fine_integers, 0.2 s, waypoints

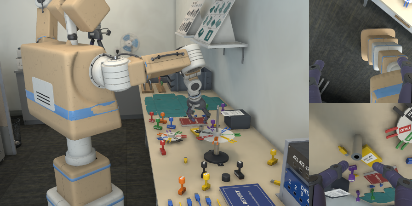R 575 -157 109, 40 16 -90, -37 93 0, 42, tips 0 -29 146, 0 29 147. L 266 250 412, 0 0 -100, 0 -100 0, 126, tips 0 75 146, 0 -74 147. Base. Camera -501 -1069 635, 62 72 -29, 75 -66 -3
57493,-15709,10924,-5060,26600,1148,4173,0,-2944,14627,0,2890,14652,26563,25020,41222,31415,14,-38,12610,0,7456,14602,0,-7404,14656,0,0,0

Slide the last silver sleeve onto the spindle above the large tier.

57231,-16493,10182,-5186,26592,1181,4177,0,-2967,14632,0,2858,14645,26540,24981,41238,31427,13,-29,12610,0,7457,14601,0,-7403,14656,-20,-16,-5
